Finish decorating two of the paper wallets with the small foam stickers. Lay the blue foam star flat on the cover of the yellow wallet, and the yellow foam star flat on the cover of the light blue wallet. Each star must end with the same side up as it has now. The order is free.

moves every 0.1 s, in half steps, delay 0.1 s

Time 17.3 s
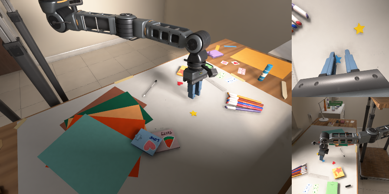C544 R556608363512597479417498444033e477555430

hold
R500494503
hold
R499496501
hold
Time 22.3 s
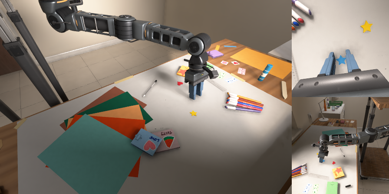C544 R558612364513597480417499444032e476557428

R470500470492502509500
R469500469
R467500468492504512506
R466500466
R467500468
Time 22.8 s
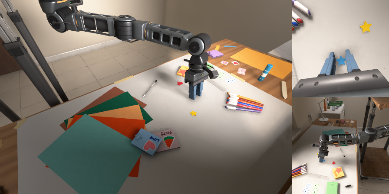C544 R554612361509597477417494445028e475557426

R490502493496500504500
R490502493
hold
hold
R497496500500500500500
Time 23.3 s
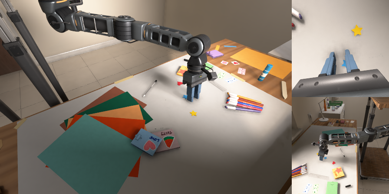C544 R554612360508597476417493445028e476557426

hold
hold
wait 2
R499490501503502500518
R497482503506506500500
R489476506511508499500
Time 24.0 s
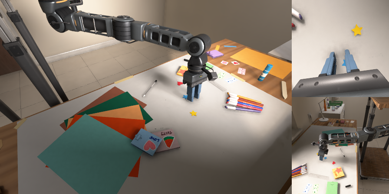C544 R554610360507597478416494447028e474555422

R481476512514510499500
R470478516514512499500
R465484517513510501500
R474490511509506502500
hold
